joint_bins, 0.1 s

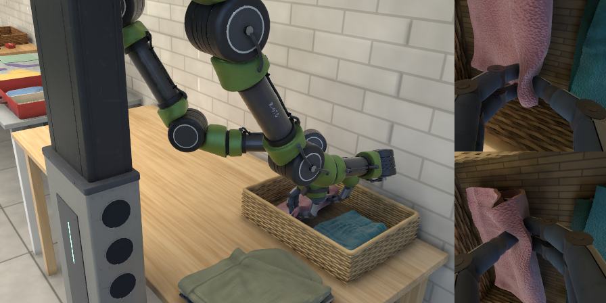R joints 4 27 54 63 -90 80, 616 -110 68, 0 39 -92, 0 -92 -39, 3, tips 0 -20 144, 12 0 146, -12 1 146. L joints -43 22 71 12 -82 132, 463 -111 68, 0 40 -92, 0 -92 -40, 4, tips 0 7 143, 12 -15 147, -12 -14 146. Torso joints 715. Base. Camera -438 -873 777, 58 71 -41, 78 -62 2

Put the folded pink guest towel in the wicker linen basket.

130 129 123 129 127 124 0 128 128 128 128 128 128 128 128 128 126 131 122 127 131 129 0 128 128 128 128 128 128 128 128 128 128 128 128 128
